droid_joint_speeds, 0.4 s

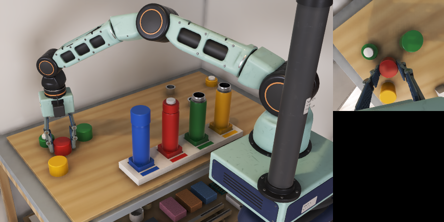R joints -17 72 25 53 -28 59 57, 616 311 44, 0 0 -100, -30 -96 0, 54. Torso joints 422. Base. Camera -491 762 864, 67 -53 -52, -61 -79 1

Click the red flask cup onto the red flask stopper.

[0.33, -0.47, 0.25, 0.57, -0.02, -0.04, -0.26, 0.67, 0.004, 0.000, 0.000, 0.000]
